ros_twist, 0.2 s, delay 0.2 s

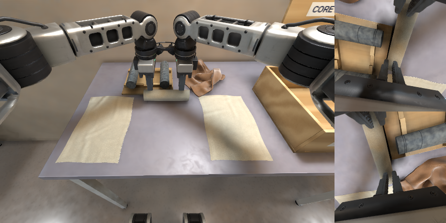R 551 -56 58, 0 0 -100, 100 -1 0, 12. L 551 65 58, -1 0 -100, -100 1 1, 12. Base. Head 0 49. Camera 118 0 398, 66 0 -75, 0 -100 0

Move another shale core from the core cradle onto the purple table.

right_twist: {linear: {x: 0.000, y: 0.000, z: 0.025}, angular: {x: 0.00, y: 0.00, z: 0.00}}
right_gripper: {position: 0.012}
left_twist: {linear: {x: -0.001, y: 0.000, z: 0.026}, angular: {x: 0.00, y: 0.00, z: 0.00}}
left_gripper: {position: 0.012}
cmd_vel: {linear: {x: 0.000, y: 0.000}, angular: {z: 0.00}}
head: {pan: 0.00, tilt: 0.00}
